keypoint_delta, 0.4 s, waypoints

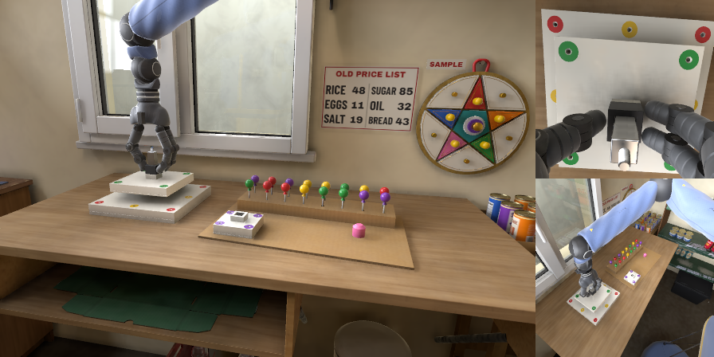R -326 227 955, 0 100 0, 98 0 -21, 38, tips 0 -31 176, 15 30 178, -15 29 178. Base. Camera 1196, 1 26 96, 100 -2 0

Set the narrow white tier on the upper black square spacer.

R505435493492501502508501498t500496500i500504500m500504500 B500500500
